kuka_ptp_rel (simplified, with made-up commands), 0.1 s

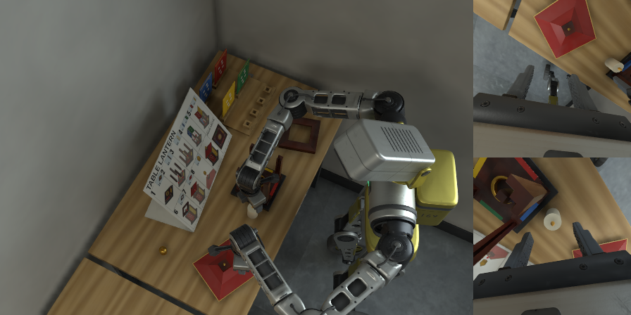R joints 74 14 -93 81 78 -85 -150, 440 -28 114, -7 -5 -100, -62 78 0, 68. L joints 86 50 -86 102 -92 92 -128, 450 220 238, 0 0 -100, 0 -100 0, 60. Torso joints 488. Base. Camera 404 699 1856, 5 -45 -89, -100 -10 -1

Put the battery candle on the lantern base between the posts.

R: PTP_REL {A1 -0.68, A2 -0.21, A3 -0.31, A4 -0.66, A5 -0.54, A6 0.64, A7 -0.29}
